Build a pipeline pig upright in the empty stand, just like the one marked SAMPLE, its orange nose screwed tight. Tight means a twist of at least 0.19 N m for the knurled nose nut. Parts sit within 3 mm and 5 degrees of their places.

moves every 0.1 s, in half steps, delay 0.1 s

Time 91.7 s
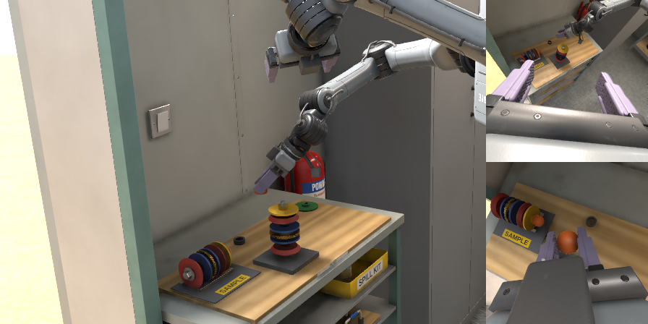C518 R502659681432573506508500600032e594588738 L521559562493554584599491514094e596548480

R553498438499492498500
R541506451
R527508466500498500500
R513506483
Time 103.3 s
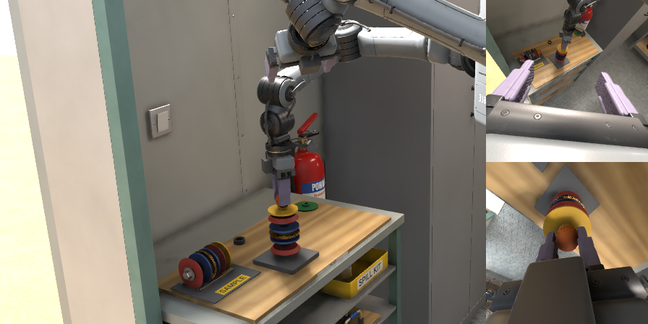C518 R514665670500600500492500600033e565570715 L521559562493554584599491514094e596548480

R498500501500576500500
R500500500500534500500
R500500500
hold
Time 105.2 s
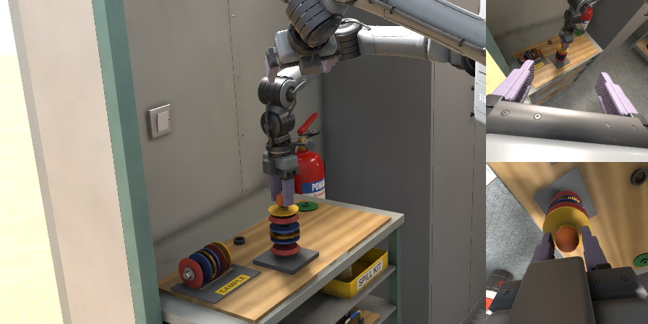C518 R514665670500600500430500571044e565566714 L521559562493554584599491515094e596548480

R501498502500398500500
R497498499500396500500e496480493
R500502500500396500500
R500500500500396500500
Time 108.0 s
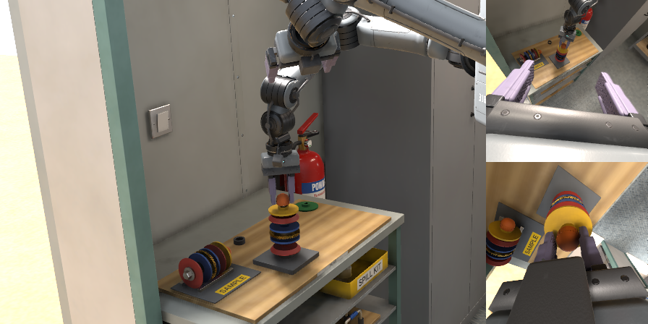C518 R514665670500600500600500509037e564560712 L521559562493554584599491514094e596548480

hold
R500500500500500500493
hold
hold
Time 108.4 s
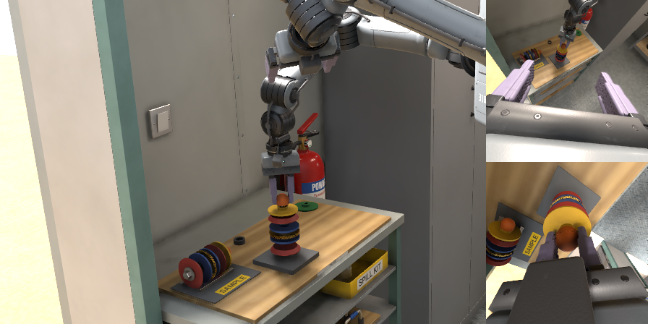C518 R514665670500600500600500509033e564560712 L521559562493554584599491514094e596548480

hold
R499500498500526500500
R499502498500570500500
R500502500500596500500
R500502500498604501500
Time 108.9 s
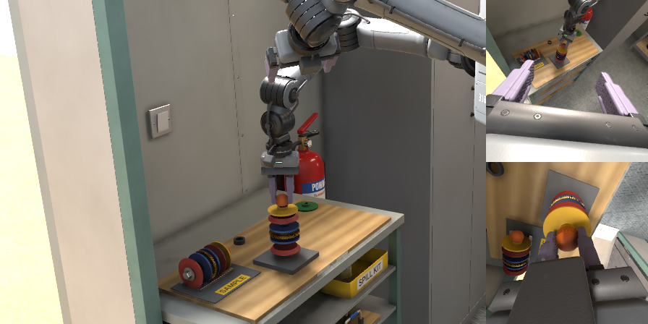C518 R514665670500600501594500465033e564563713 L521559562493554584599491514094e596548480

R500502500498604501500
R500502500498604501500
R499502498500604500500
R499502498500604500500e500510500
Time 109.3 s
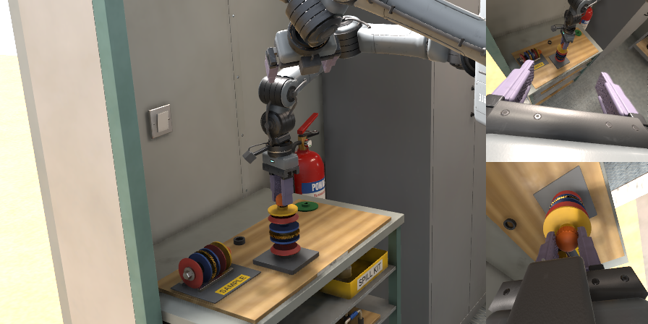C518 R514665670500600500540500408033e565567715 L521559562493554584599491514094e596548480

R500502500500602500500
R500502500498602501500
R500502500498604501500
R497502499500604500500e500500500 Le500500500
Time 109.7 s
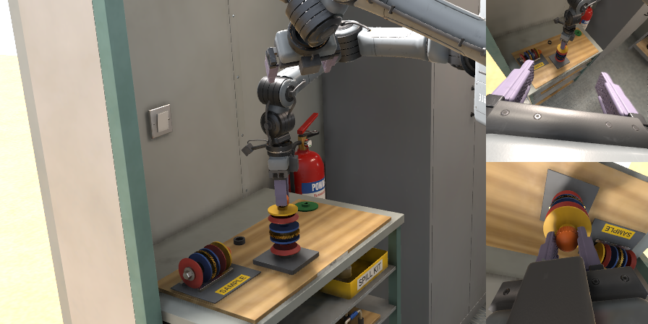C518 R515665670500600500463500407033e565570715 L521559562493554584599491514094e596548480

R497502499500604500500
R500502500499604503500e501498502 Le500502500
R500502500499604503500e502492506
R498502501499604503500
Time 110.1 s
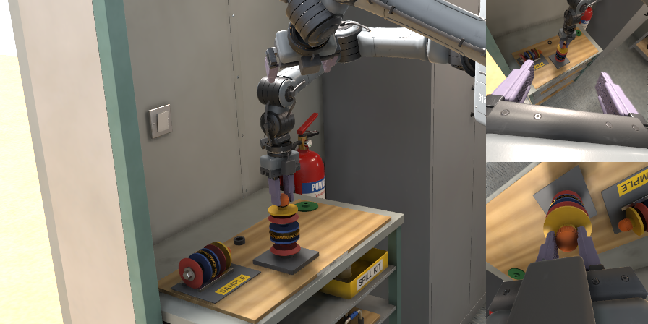C518 R515665670501600500408501462033e565569715 L521559562493554584599491514094e596548480

R497502499501604502500e501504502
R498502501501604502500e500496500
R498500501501602502500
R498500501501604502500e501502502
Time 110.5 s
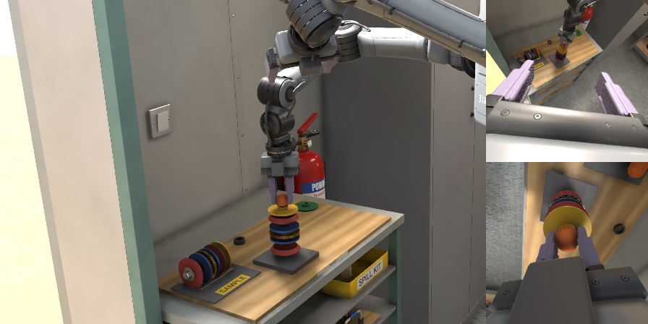C518 R514665670501600500408501539033e565570715 L521559562493554584599491514094e596548480

R498500501501604502500e501498502
R498500501501604502500
R500500500501604502500e501502504
R500500500501602502500e500490500
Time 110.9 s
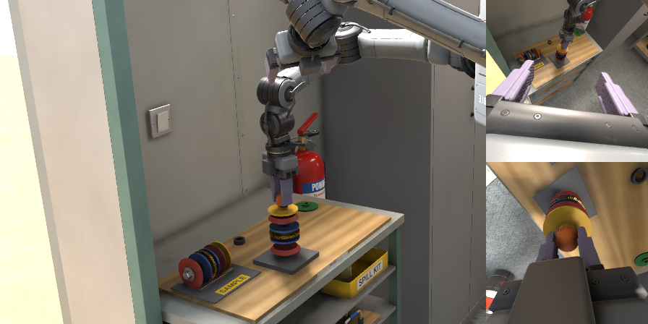C518 R514665670500600500464500593033e565570715 L521559562493554584599491514094e596548480

R498500501500604500500
R498500501500604500500
R500500500501576502500
R500500500501534502500
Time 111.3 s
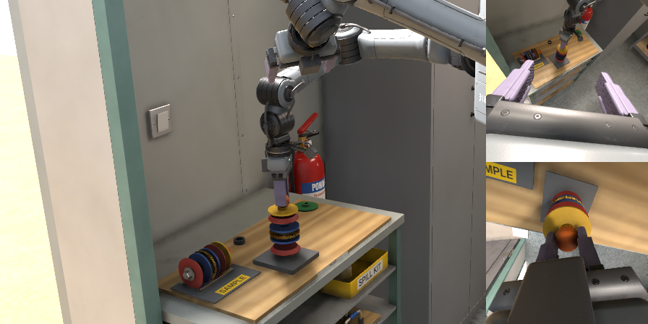C518 R514666670500600500533500594033e565572716 L521559562493554584599491514094e596548480

hold
R498500501500500500500
hold
hold
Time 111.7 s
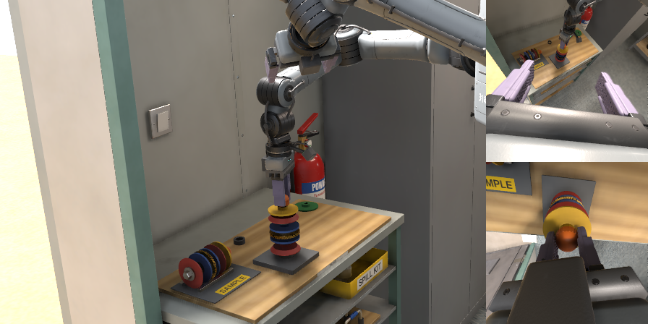C518 R514666670500600500536500593033e565572716 L521559562493554584599491514094e596548480

R500500500500500500511
hold
hold
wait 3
R500500500500480500500e499490498
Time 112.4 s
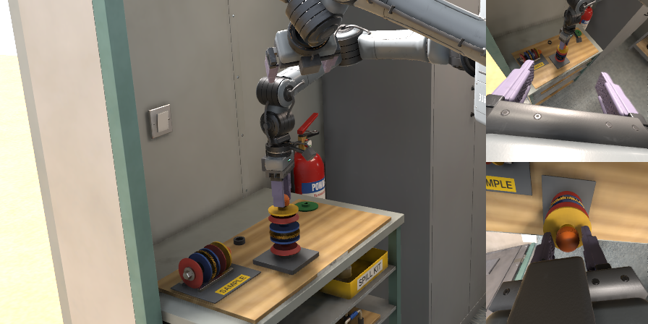C518 R514666670500600500536500593044e565572716 L521559562493554584599491514094e596548480

R500500500500438500500
R499500498500408500500
R500500500500398500500e497482499
R500500500500396500500
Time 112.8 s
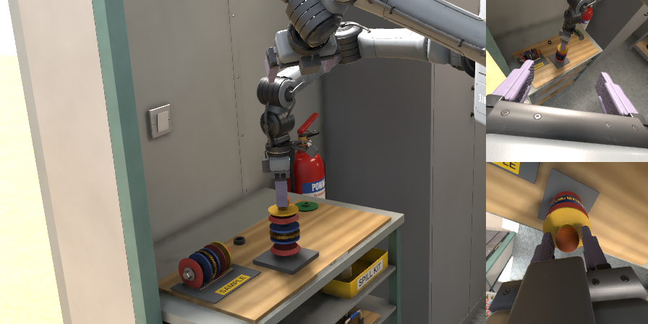C518 R514666670500600500486500599044e565569715 L521559562493554584599491514094e596548480

R500500500500398500500
R500500500500398500500
R500500500500398500500e499478496
R500500500500398500500
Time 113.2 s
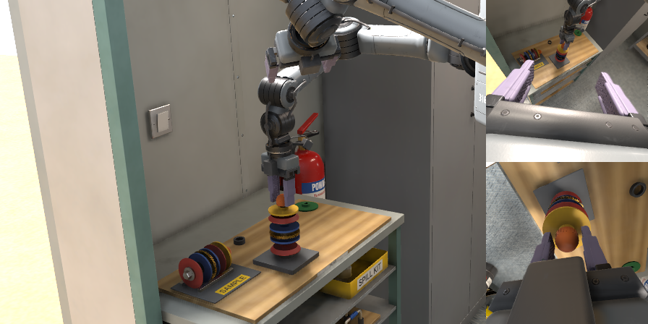C518 R514666670500600500420500560044e564565714 L521559562493554584599491514094e596548480

R500498500500396500500
R500500500500396500500
R500500500500398500500e494482489
R500500500500398500500
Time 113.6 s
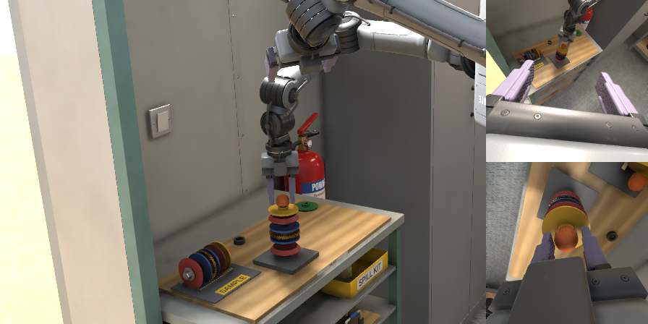C518 R514666670500600500401500485044e564562713 L521559562493554584599491514094e596548480

R497500499500396500500e500492500
R502502499500398500500
R500500500500398500500e501504502
R498498501500396500500
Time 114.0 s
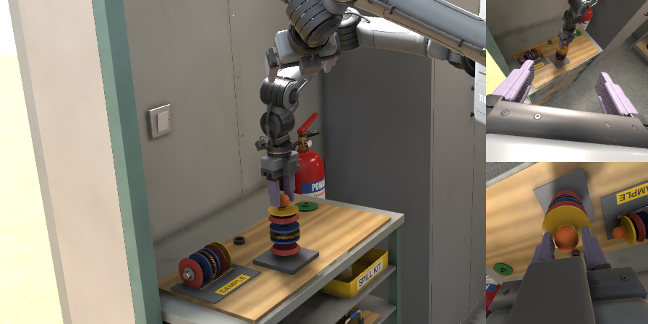C518 R514666670500600500441500419044e564561712 L521559562493554584599491515094e596548480

R501500502500396500500
R500500500500398500500e501502502
R502500499500398500500
R500500500500396500500e501504502
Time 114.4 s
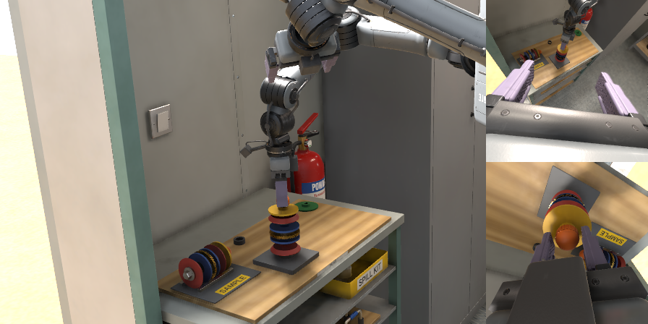C518 R514666670500600500516500401044e564560712 L521559562493554584599491514094e596548480

R497500499500396500500
R500502500500398500500
R500498500500396500500e500502500
R501500502500396500500
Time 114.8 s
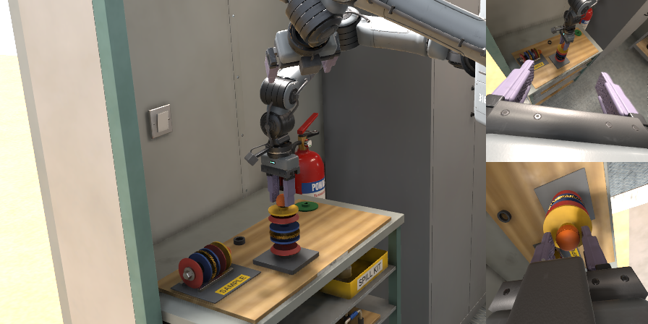C518 R514666670500600500582500442044e563560712 L521559562493554584599491514094e596548480

R501502502500398500500e501504502
R499500498500418500500
R500500500500458500500
hold
